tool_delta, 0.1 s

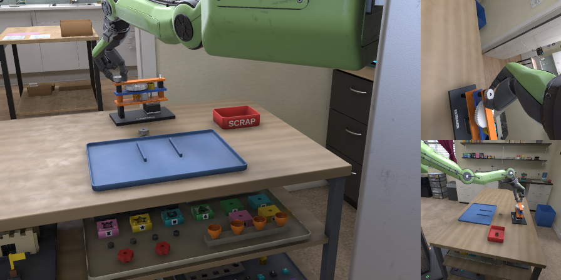R -254 259 1169, 29 91 30, -87 12 47, 13, tips 15 27 125, 15 67 126, 6 43 74, -10 40 65. Base. Camera 1245, 0 36 93, 100 1 0

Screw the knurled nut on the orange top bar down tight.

R501498501485467475495t500503499i500496500m500500500r500500500 B500500500
